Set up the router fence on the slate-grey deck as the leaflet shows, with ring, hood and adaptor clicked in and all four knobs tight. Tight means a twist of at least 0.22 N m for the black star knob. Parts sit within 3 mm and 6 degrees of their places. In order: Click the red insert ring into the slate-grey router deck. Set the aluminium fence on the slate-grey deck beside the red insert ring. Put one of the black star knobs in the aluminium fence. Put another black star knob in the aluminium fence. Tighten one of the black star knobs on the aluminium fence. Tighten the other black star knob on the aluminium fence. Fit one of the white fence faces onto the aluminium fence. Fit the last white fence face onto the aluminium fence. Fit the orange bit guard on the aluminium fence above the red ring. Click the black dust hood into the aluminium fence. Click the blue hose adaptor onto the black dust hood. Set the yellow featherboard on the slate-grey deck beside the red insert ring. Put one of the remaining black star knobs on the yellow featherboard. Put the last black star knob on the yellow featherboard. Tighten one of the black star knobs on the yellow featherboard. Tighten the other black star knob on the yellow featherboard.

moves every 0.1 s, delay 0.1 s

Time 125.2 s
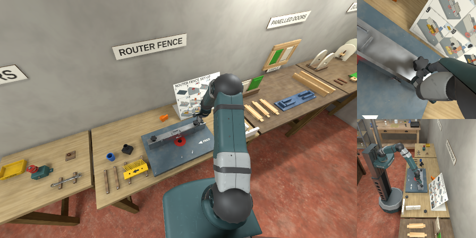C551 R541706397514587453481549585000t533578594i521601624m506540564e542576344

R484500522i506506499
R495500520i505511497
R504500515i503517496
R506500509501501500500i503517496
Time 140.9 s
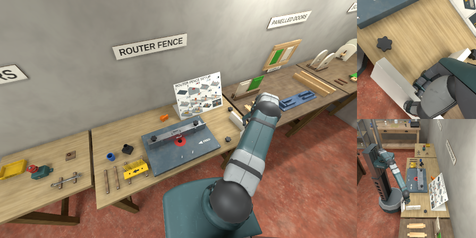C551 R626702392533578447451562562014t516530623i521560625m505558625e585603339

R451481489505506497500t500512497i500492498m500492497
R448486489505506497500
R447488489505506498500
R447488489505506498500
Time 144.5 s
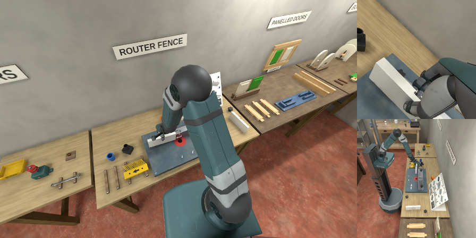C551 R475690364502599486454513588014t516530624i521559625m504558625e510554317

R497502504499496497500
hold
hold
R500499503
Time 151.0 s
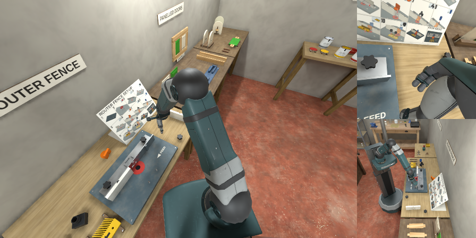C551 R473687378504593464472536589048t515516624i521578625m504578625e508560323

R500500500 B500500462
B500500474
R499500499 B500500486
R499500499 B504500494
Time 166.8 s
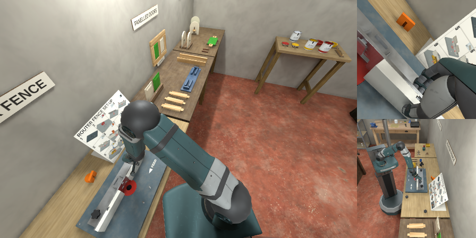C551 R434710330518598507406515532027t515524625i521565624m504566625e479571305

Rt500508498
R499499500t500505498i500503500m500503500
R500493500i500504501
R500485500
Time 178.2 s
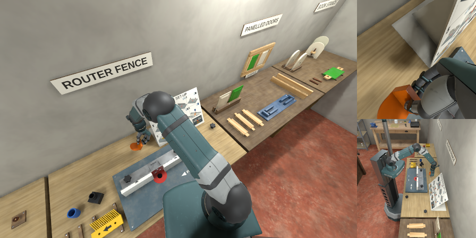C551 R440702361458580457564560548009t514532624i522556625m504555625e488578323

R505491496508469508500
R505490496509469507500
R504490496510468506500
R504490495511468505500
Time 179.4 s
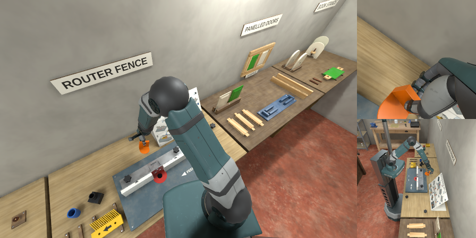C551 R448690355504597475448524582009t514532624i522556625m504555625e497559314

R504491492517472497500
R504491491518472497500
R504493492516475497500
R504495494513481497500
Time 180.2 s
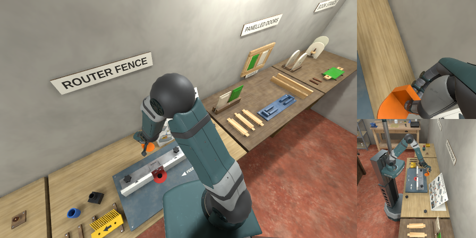C551 R451686352513598516412504547009t514532624i522556625m504555625e499553307

hold
hold
B500500497
B500500490
B500500478
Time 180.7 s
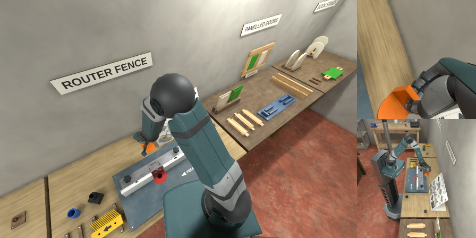C551 R451686352513598516412504547009t514532624i522556625m504555625e499553307

B500500465
R501500501t503515495i498488495 B500500453
B500500444
B500500435
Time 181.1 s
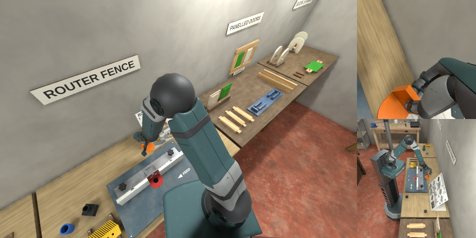C551 R451686352513598516412504547009t514532624i521556625m504555625e498553307

B500500429
R501500501 B500500423
B500500420
B500500418
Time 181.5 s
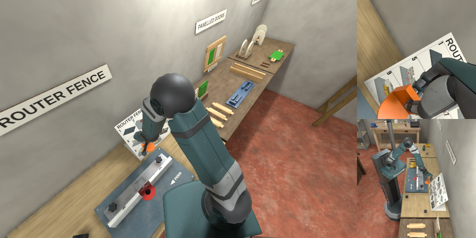C551 R451686353513598516412504547009t515532624i520556625m504555625e498553306

B500500419
B500500421
B500500425
B500500431
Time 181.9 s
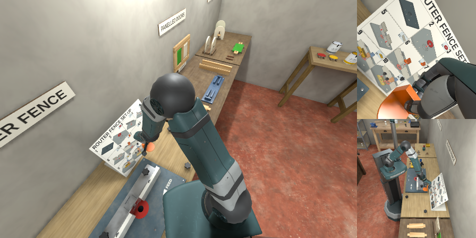C551 R451686353513598516412504547009t515532624i520556625m504555625e498553306

B500500438
B500500447
R500499499 B500500457
B500500469
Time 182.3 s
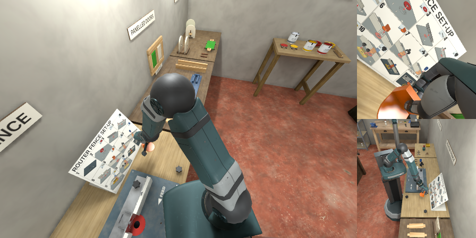C551 R451686352513598516412504547009t515532624i520556625m504555625e498553307

B500500481
R500500500
R499500500 B494500502
B483500510
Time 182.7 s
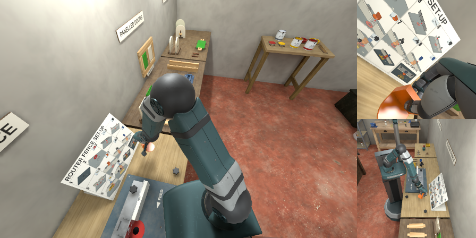C551 R451686352513598516412504547009t515532624i520556625m504555625e499553307

B470500517
B458499523
R501499497 B449499528
B441498531
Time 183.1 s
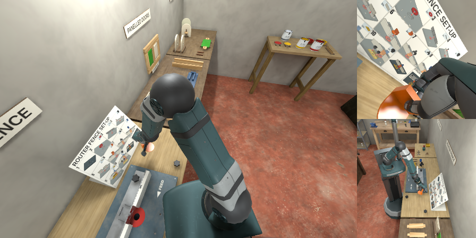C551 R451686352513598516412504547009t515532624i520556625m504555625e499553310

Rt502515496i500489496 B436498533
R500499499 B432498535
B431498535
B432498536
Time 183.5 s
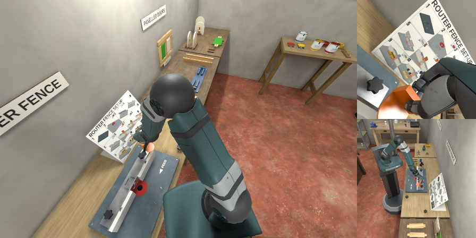C551 R451686352513598516412504547009t514532624i521556625m504555625e499553312

B436498534
B441498530
B449499526
B458499521
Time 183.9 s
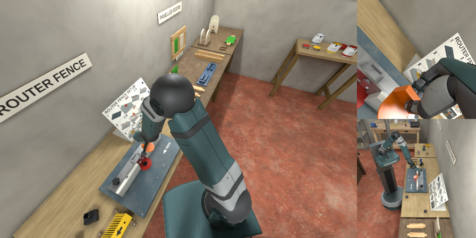C551 R451686352513598516412504547009t514532624i521556625m504555625e499553311

B469499516
R500501502 B480499510
hold
hold
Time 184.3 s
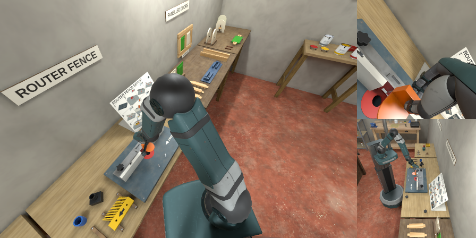C551 R451686353513598516412504547009t514532624i521556625m504555625e499553309

R500500502
hold
hold
hold
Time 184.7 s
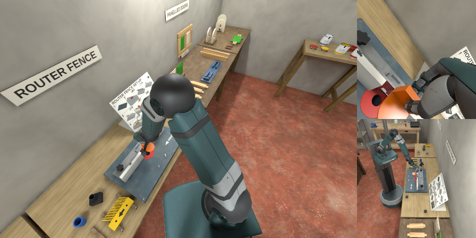C551 R451686352513598516412504547009t514532624i521556625m504555625e499553307

hold
hold
hold
R498504497499496496500
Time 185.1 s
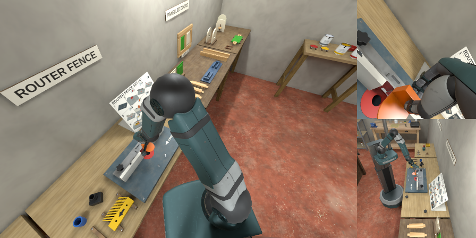C551 R451686352513598516412504547009t514532624i521556625m504555625e499553307

R496509496498493493500
R494515499
R494517502500498498500
R496512502
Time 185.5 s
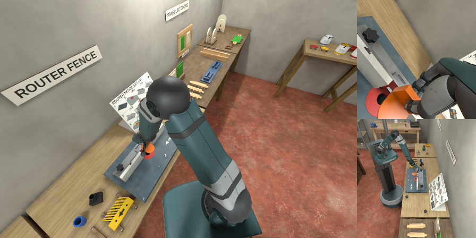C551 R450690351518597515409511541009t514532624i521556625m504555625e497555308

hold
hold
R500500499500500500500
R499501500
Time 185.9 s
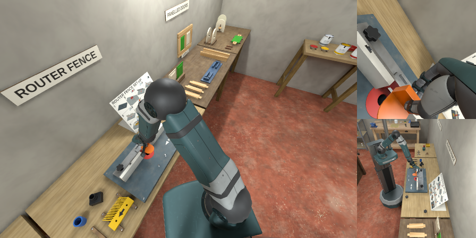C551 R449692352519597516409511540009t514532624i521556625m504555625e495558310

R497505503
R494509505
R492511505499500500500
R492510504
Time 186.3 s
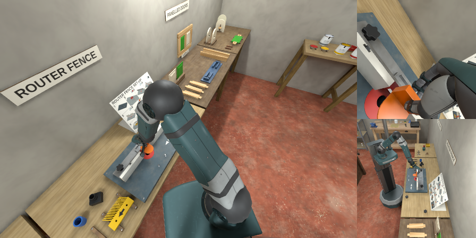C551 R447695353519597515409511540009t514532624i521556625m504555625e493560311

hold
R499501501
R500500500500500500500
R500500500
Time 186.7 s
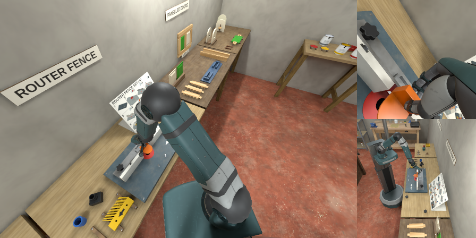C551 R445697354519597515409512540009t514532624i521556625m504555625e491562312

hold
R498500501500499500500
R496501502
R496503502t501516495
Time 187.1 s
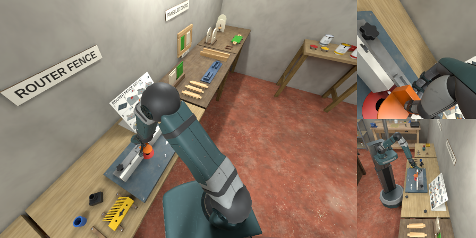C551 R445697354519597515409512540009t514532624i521556625m504555625e491562313

R498505501
R500506501500500500500
R500506500
R499505500
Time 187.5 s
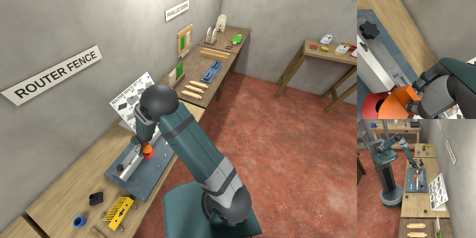C551 R444699355519597515409512540009t514532624i521556625m504555625e490564313

R499502500
hold
hold
R500502500
R499504500
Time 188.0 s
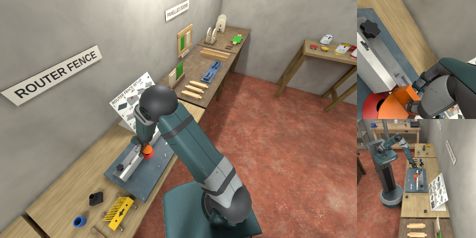C551 R444700355519597515409512540009t514532624i521556625m504555625e490565314

R498504501
R497502501t502512497i499492497m501496498
R497500501t501505499i500498499m500499499
R496500502t500499500i500502500m500502500
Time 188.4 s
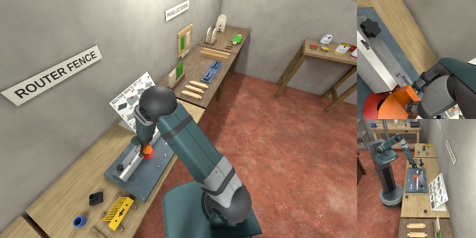C551 R444701355519597514409512540009t514531624i521555625m504554625e489566314

R496501502t500498499i500504500m499504500
R496501502t500502500i500502501m500502501
R497501501t500502499i500503500m500503500
R497501501500499500500t500499499i500508500m500508500
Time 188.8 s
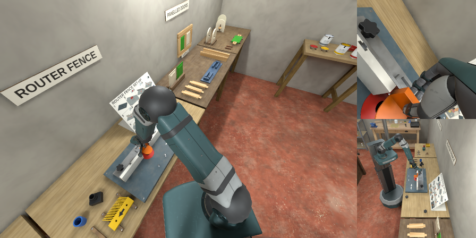C551 R443701355519597514409512540018t514525625i521558625m504557625e489566314

R498505501t501501499
R498508501m500506501
R499510500t502504499
R499510500t502505499
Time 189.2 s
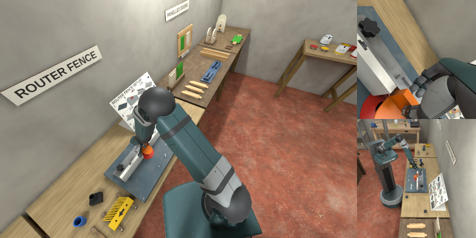C551 R442703355520597515409512539028t514522625i521565625m504564625e488568315

Rt502506499m500501500
Rt501507499i501500500
hold
Rt501508499
R499499501t501506499i500502500m500502500
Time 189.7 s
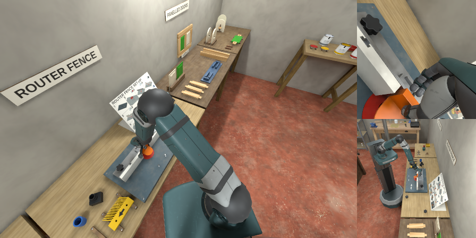C551 R442705355519597515409512539029t515522624i521566625m504566625e487570316

R500493500
R501485500
R501474500
R499467498500498499500t500498500i500507500m500507500
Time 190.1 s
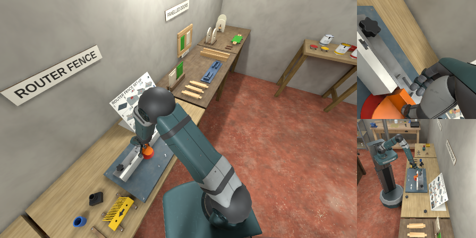C551 R443702355519597515409512539029t516524624i521568625m504568625e488568315

R489470486501490495500t500491500i500511500m500511500
R478480473501480491500t499490501
R471491465502473488500t499493500
R469499462503471488500
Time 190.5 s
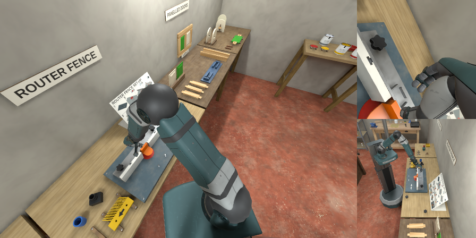C551 R437691348524595521404520521045t515518624i521578625m504578625e490560308

R470503460503470488500
R470503460503470489500t500499500
R469503459503470489500
R469503459502470489500
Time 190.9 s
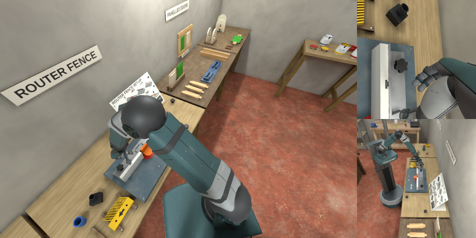C551 R425691333527589537409536481048t515515624i521579625m504579625e483562300

R469503460502470489500
R470503460502470490500
R470503459502469491500
R470503459502469491500
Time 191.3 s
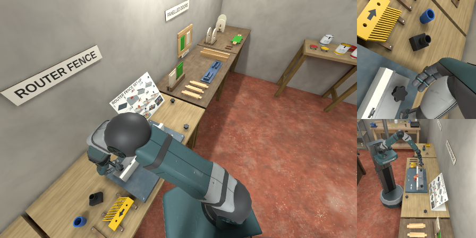C551 R412693317521584551432550446049t515515624i521579625m504579625e475567291

R470503460502469491500
R470503460502470491500
R470503460501470491500
R470503460501469491500
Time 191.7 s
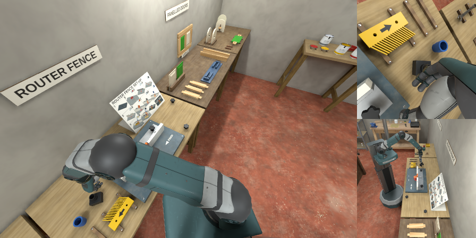C551 R399694301507580559469558425049t515515624i521579625m504579625e467574282

R470504460501469491500
R472507463500472492500
R481513474500481495500
R491518487500490498500
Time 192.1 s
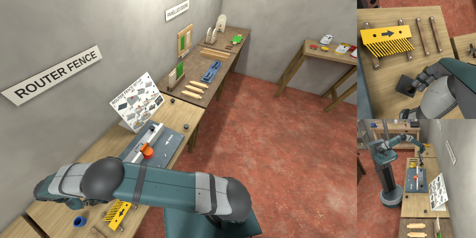C551 R387696285492580560509560421049t515515624i521579625m504579625e460587273

R497513497
R499505500500499500500
R500500500
hold
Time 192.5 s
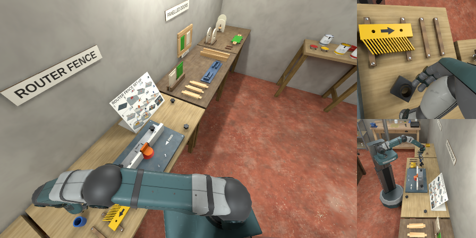C551 R385701283490580559514560421049t515515624i521579625m504579625e458594271

R501500500
R501508500
R501518499
R501523499
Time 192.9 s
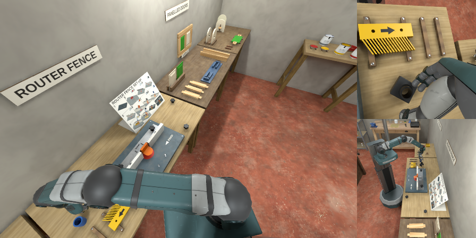C551 R386703283490580559514560421049t515515624i521579625m504579625e458594271

R501524499
R501522500
R500518500
R500511500
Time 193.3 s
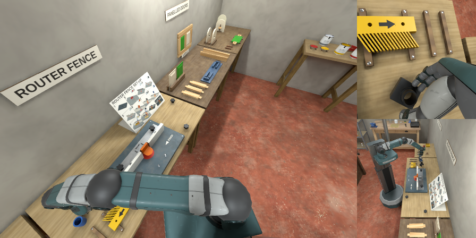C551 R386712283490580559514560421049t515515624i521579625m504579625e456602271

R500504500
hold
hold
R500501501t500505500i500495500m500495500
R500503501
